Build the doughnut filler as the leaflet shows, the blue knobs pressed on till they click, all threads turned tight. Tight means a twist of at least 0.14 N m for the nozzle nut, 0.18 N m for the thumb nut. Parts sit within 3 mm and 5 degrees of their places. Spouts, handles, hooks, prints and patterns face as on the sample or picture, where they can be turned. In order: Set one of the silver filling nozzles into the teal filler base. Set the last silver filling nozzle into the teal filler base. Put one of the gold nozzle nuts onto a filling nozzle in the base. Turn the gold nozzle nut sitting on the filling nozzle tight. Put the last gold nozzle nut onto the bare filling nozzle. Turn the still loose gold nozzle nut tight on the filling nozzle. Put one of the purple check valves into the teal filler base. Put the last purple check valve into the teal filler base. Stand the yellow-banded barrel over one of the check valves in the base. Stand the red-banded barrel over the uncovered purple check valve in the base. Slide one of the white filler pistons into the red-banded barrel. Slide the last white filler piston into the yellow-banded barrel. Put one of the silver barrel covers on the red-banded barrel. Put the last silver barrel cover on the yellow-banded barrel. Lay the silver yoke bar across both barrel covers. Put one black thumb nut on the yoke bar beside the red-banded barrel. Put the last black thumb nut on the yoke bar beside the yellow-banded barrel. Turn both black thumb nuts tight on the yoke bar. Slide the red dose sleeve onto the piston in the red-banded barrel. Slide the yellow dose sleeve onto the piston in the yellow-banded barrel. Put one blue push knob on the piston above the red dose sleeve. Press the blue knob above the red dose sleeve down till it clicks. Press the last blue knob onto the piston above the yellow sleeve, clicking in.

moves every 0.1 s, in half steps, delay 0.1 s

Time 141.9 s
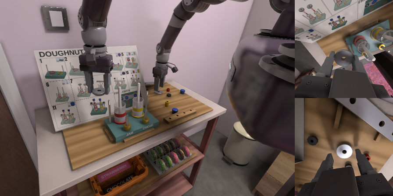C529 R524596458499600500549501587062e548483424 L466560373500600500600500495049e499453333

L573450512
L558468508499498497500
L533484504
hold
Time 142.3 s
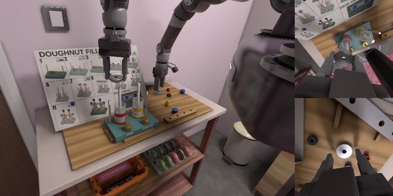C529 R524596458499600500549501587062e548483424 L479551376500600500600500497049e507445333

hold
hold
L501510498
L501524498
